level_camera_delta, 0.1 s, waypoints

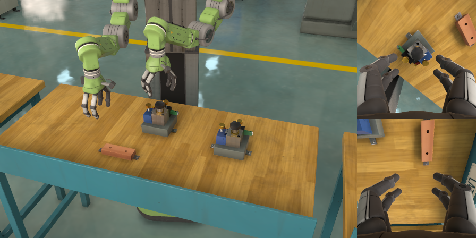R -327 820 1251, 0 100 0, -34 0 -94, 69, tips 18 -42 147, 18 43 147, -18 43 147, -18 -43 147. L -92 790 1349, 0 100 1, -88 0 -47, 79, tips 18 47 147, 18 -48 147, -18 -48 146, -18 48 147. Base. Camera 991, -1 57 82, 100 2 0

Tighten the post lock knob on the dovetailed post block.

done
